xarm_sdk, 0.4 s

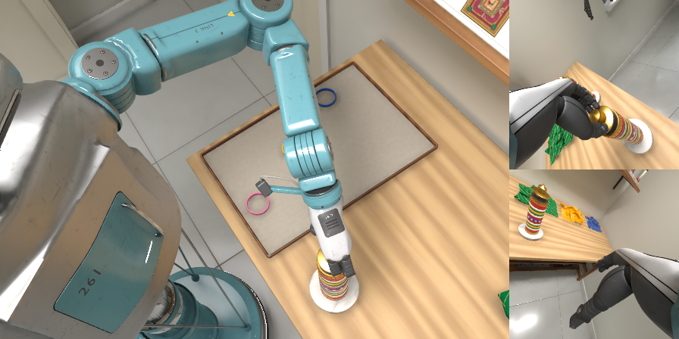R 526 -316 306, 0 0 -100, 99 15 0, 96, tips 15 -12 123, 21 106 124, 4 106 125. L 433 171 256, 0 0 -100, -69 72 1, 32, tips 16 -23 124, 21 -70 125, 4 -70 125. Base. Camera 536 -84 1119, -31 38 -87, 91 38 -15
right.set_servo_cartesian([526.4, -316.1, 305.9, 180.0, 0.1, 98.9])
right.set_gripper_position(850)
right.move_thumb(15.0, -12.0, 123.1)
right.move_index(21.2, 105.6, 124.3)
right.move_middle(4.0, 106.3, 125.3)
left.set_servo_cartesian([433.3, 171.4, 255.6, 179.6, 0.0, -136.2])
left.set_gripper_position(282)
left.move_thumb(15.8, -23.4, 124.4)
left.move_index(21.4, -70.5, 125.0)
left.move_middle(3.8, -69.9, 124.9)
base.move(0.0, 0.0, 0.0)

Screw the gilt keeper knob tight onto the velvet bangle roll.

right.set_servo_cartesian([526.4, -316.0, 305.6, 180.0, 0.1, 98.9])
left.set_servo_cartesian([435.3, 171.8, 256.7, 180.2, -0.1, -94.9])
left.set_gripper_position(280)
left.move_thumb(15.6, -23.2, 124.4)
left.move_index(21.4, -70.6, 125.0)
left.move_middle(3.8, -70.0, 124.9)
